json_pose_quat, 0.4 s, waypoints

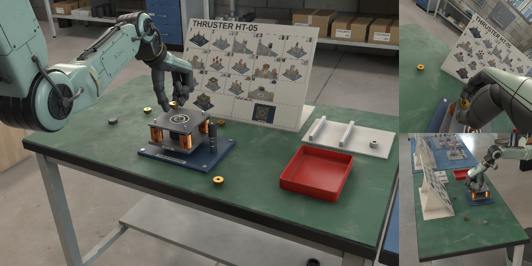R 575 207 112, -1 -1 -100, 99 13 -1, 30, tips 20 31 149, 30 81 150, 8 80 149, -13 49 79. Base. Camera -84 -589 565, 61 64 -47, 71 -71 -5
{"arm": {"position": [0.575, 0.207, 0.112], "rotation": [0.000, -0.658, -0.753, 0.004], "gripper": 0.030, "thumb": [0.020, 0.031, 0.149], "index": [0.030, 0.081, 0.150], "middle": [0.008, 0.080, 0.149], "ring": [-0.013, 0.049, 0.079]}, "base": [0.000, 0.000, 0.000]}

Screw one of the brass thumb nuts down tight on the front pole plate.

{"arm": {"position": [0.576, 0.206, 0.113], "rotation": [-0.002, -0.474, -0.880, -0.001], "index": [0.030, 0.080, 0.150]}}
